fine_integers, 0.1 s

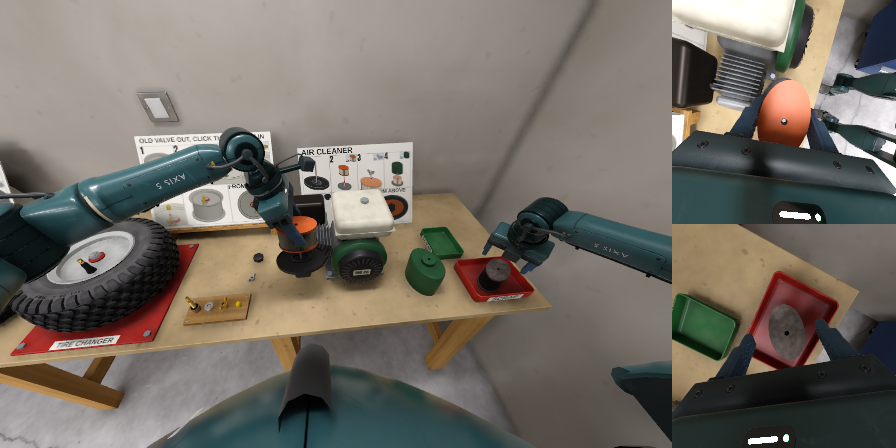R 462 -506 106, 21 -27 -94, -76 -65 1, 85. L 486 42 241, 2 -35 -94, -100 -3 -1, 58. Base. Head -5 42. Camera 113 -8 591, 74 -7 -67, -9 -100 0
46226,-50589,10600,26760,-12338,4632,8465,48626,4155,24129,20663,-20001,3890,5760,0,0,0,-900,7320

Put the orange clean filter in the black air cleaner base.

46227,-50588,10597,26760,-12337,4631,8465,48613,4124,23522,20665,-20000,3888,5107,-6,10,1,-904,7312
